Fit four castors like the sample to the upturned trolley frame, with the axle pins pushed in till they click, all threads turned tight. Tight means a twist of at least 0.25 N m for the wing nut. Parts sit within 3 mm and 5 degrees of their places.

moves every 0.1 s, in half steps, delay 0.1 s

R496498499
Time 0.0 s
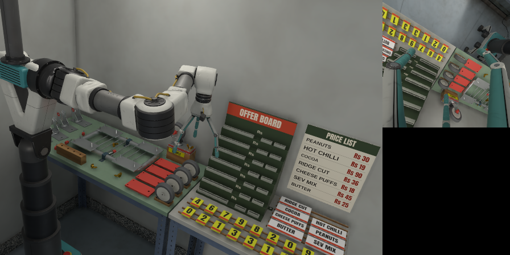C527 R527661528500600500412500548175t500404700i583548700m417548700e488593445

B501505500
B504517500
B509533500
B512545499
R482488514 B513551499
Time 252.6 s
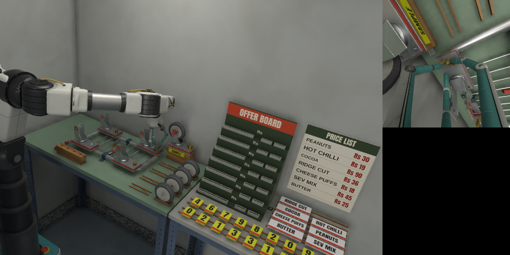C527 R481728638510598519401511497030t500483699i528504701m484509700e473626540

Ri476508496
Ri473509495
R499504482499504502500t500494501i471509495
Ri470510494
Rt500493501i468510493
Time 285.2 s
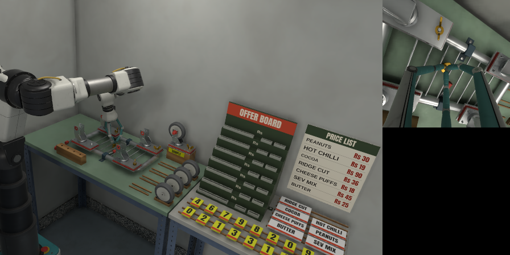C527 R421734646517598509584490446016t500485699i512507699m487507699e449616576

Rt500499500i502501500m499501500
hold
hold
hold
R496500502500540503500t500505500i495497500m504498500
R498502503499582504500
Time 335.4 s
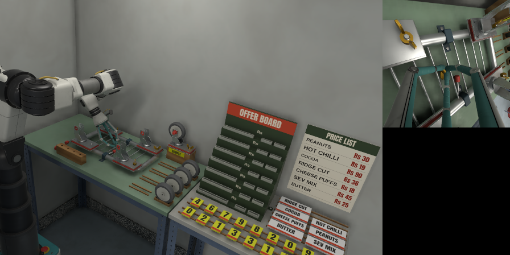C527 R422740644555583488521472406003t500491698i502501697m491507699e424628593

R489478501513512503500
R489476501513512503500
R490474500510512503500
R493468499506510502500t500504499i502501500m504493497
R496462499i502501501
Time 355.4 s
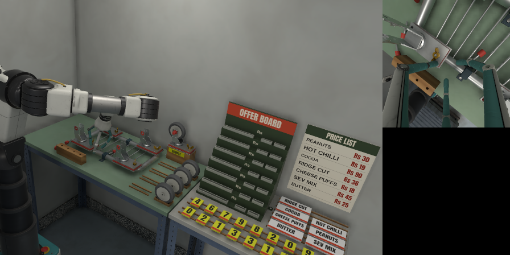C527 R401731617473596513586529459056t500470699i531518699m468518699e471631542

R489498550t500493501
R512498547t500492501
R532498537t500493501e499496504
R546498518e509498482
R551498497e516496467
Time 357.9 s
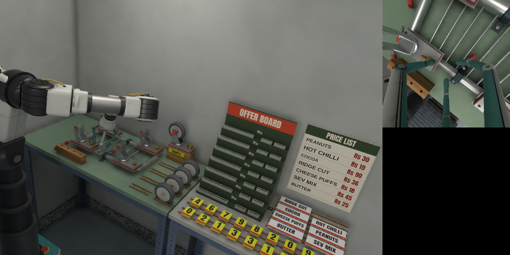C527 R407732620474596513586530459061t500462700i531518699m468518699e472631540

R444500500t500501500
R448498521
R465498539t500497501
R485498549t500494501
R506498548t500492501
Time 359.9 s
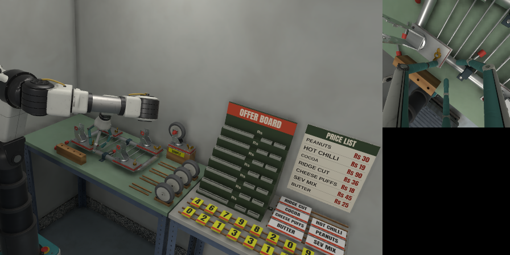C527 R402729617474596513586529459058t500467699i532518699m468518699e472630541

Rt500499500
Rt500501500
hold
hold
R492496507509458489500t500505500i496498501m504498501
R485494513514416478500t500511500i491495501m509495501e484484543
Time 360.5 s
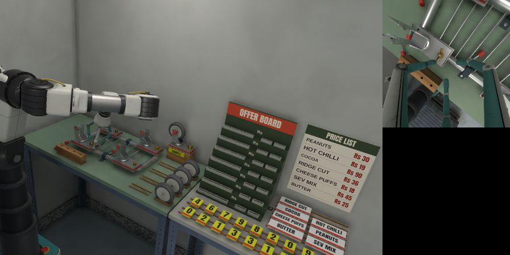C527 R401726617473596513586529459060t500463700i532518699m468518699e472629541

R478492521518384471500t500512500i490494500m510494500
R477492523518374471500t500512500i489494500m511494500
R478492521515372471500t500504499i494497498m506497498
R481492521511370473500t500502500i499499500m501499500
R480492520508370473500t500501500i499499500m501499500e464478563
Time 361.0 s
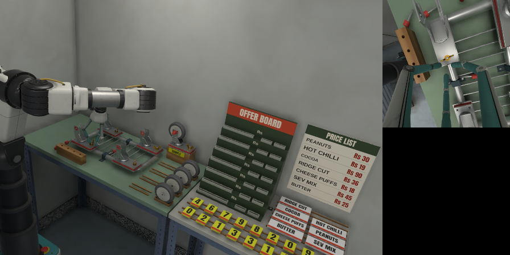C527 R399725620484598507594513533028t500479699i518510699m482511699e467626553

R478494521504368475500t500506499i494496499m507496499e462474562
R478494521502368478500t500501500i499499500m501499500
R480494520498374480500t500503499i497499499m503498499
R486494515497412488500t500498501i502501501m498501501
R492496507498452493500i501501501
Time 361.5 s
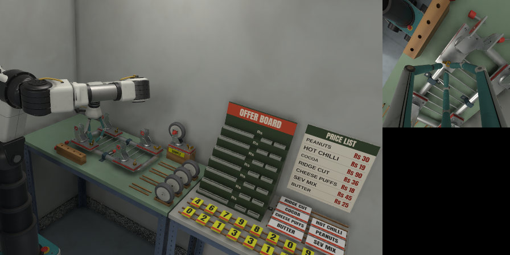C527 R396724625497600501528500596022t500482699i515508699m485508699e458621566

hold
hold
hold
hold
R496498499500480500500
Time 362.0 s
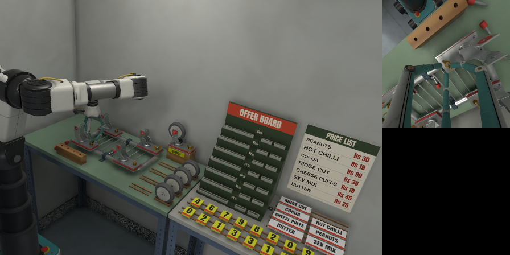C527 R395724626500600500507500600024t500481700i516509700m484509700e456621569

R496500499500464500500
R496516499500464500500
R497532500501488498500
R498532499501540498500
R500518497501590498500
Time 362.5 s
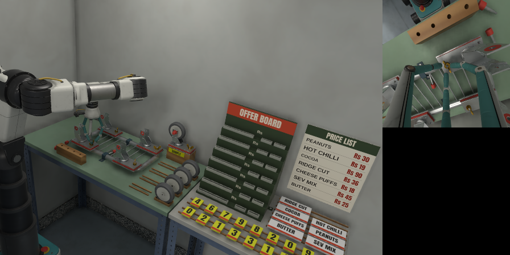C527 R395728626500600500492500600024t500481700i516509700m484509700e456622569

R500504497500624500500e504506495
R499500494500638500500
R498498493500642500500
R495498494500644500500
R495498494500644500500
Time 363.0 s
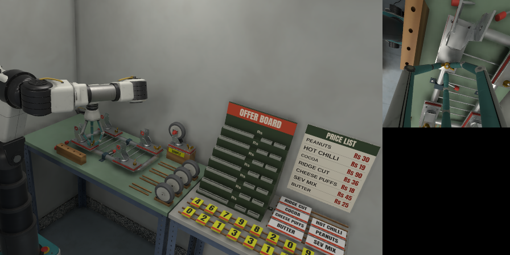C527 R396729625500600500573500568025t500480700i517509700m484509700e456624569

R494498495501644498500e504504495
R491498495501644498500t500501499e501502498
R490498497501638498500
R492498501500612500500t500502499i497502499
R495496504500580500500
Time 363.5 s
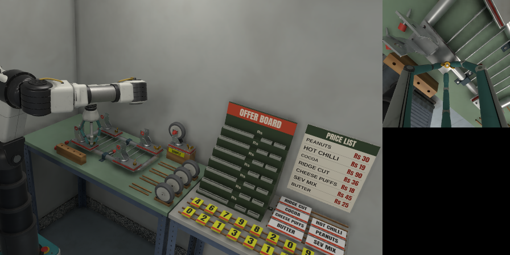C527 R394729623500600500596500472027t500481699i520508700m484509700e456626568

R498496503501558498500i494502499
R499496504501548498500t500501500i492503499
R501498506501546498500i490503499
R502498507500544500500i488503498
R504498505501544498500i487503498
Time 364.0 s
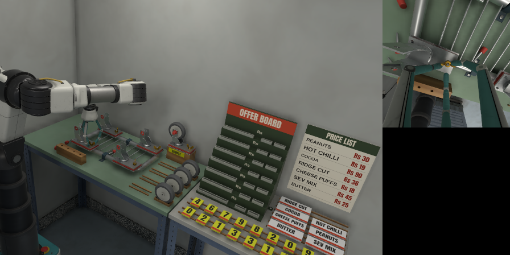C527 R392729623500600500577500436028t500482699i523508700m484509700e456627568

R504498505501544498500i486503497
R504498505501546498500t500499500i484504497
R505498506501546498500i482504497
R506498505500546500500i481505496
R506498505500546500500i479505496
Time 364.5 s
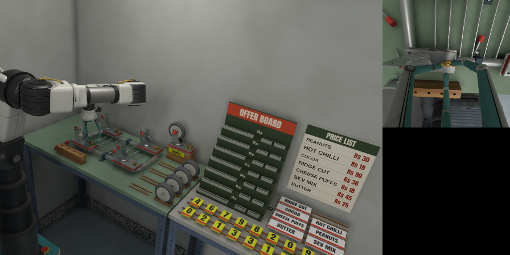C527 R392729623500600500555500416028t500482699i524508701m484509700e456628569

R508498503500548500500t500498501i477505496
R508498503501548498500i476505495e500496500
R508498503500548497500t500497501i474505494
R509498505500546497500i472506494
R510498503498534499500i470506493
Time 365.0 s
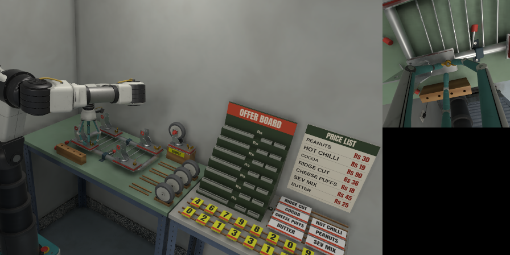C527 R391729624500600500527500404029t500483699i526507701m484509700e455628569

Rt500496501i469506493
Rt500495501i467506492
R512498497501508498500i465506492
Rt500494501i464506491
Ri462506490
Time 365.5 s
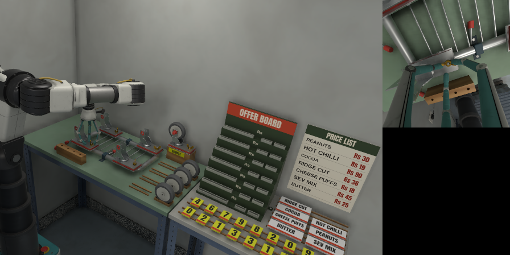C527 R391729624499600500518500402029t500483699i526507701m484509700e455628569

Ri461507489
R513498500498482499500t500494501i460507489
R514498498498440499500i458507488
R517498498500402497500t500493500i457507487
R514498498501380498500i458507487
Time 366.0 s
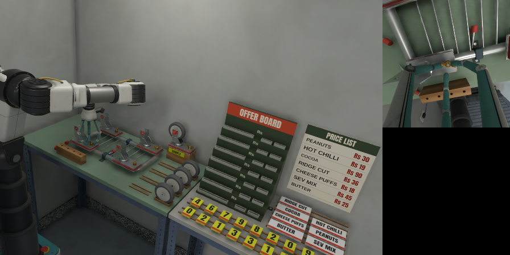C527 R391729624500600500530500405027t500482700i522509701m484509700e456628569

R510484497500396500500i462505487
R499460494500434500500t500497501i470504488
R493450492t500498500i485496494m502499499
R491460493t500508498i497485498m509495497
R496482499498498499500t500505500i522501508m500501500
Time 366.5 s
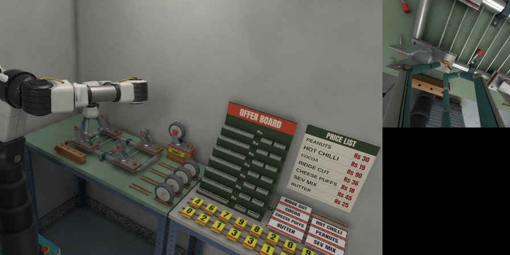C527 R394724624500600501580500441026t500476699i490513692m484508699e457625568

Ri519506507
Rt500500501i515500504
Ri508495501
R497492498
R498464499e508474493
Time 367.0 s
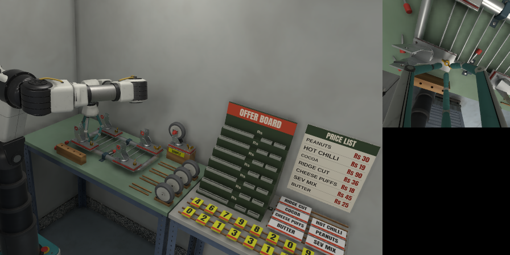C527 R393723624500600500581500441024t500481700i516510700m484509699e457624568

R503428500500502500500t500498500i502501500m497502500
R525396494500508500500t500492500i507504500m493504500
R557384486500518500500t500487500i511506500m489507500
R601412475500532500500t500489500i511506500m490506500
R638452466500542500500
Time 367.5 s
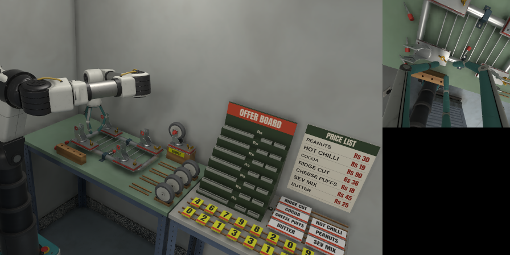C527 R399706623500600500577500436046t500470700i525514700m475515699e460615564

R659486462500548500500
R668502461500552500500e557502382
R669506459498552499500e547502384
R666506459498552499500e537504394
R666506459498552499500e529510401
